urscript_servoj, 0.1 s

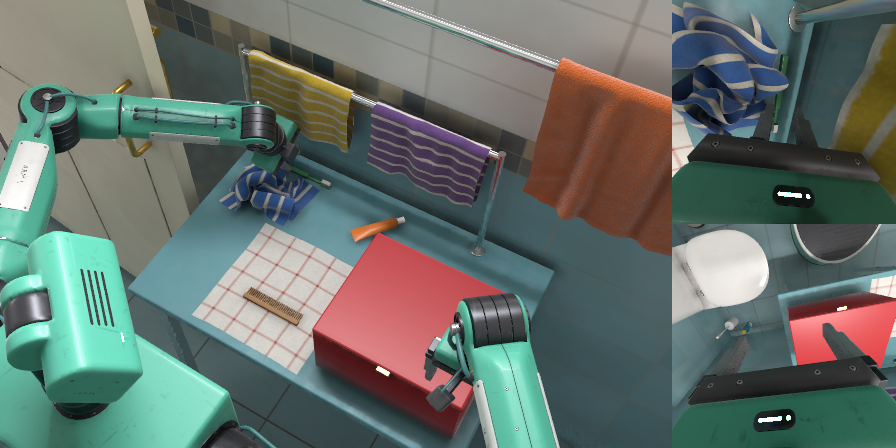R joints 12 109 11 128 -61 95 -141, 360 -406 308, 0 0 -100, 0 100 0, 110. L joints 92 34 -104 88 69 -63 -28, 740 178 76, 44 1 -90, 90 0 44, 29. Torso joints 556. Base. Camera -87 -480 1328, 48 31 -82, 53 -85 -1
servoj([0.2009, 1.9106, 0.1928, 2.2364, -1.0591, 1.6607, -2.4546]) # right
rq_move(0) # right
servoj([1.6122, 0.5858, -1.8170, 1.5274, 1.1982, -1.1058, -0.4938]) # left
rq_move(187) # left
set_torso([0.556])
set_base([0.000, 0.000, 0.0000])

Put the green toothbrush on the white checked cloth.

servoj([0.2018, 1.9096, 0.1920, 2.2368, -1.0596, 1.6612, -2.4544]) # right
servoj([1.5810, 0.5470, -1.8059, 1.4230, 1.2789, -1.1122, -0.5850]) # left
set_base([0.000, 0.000, -0.0004])
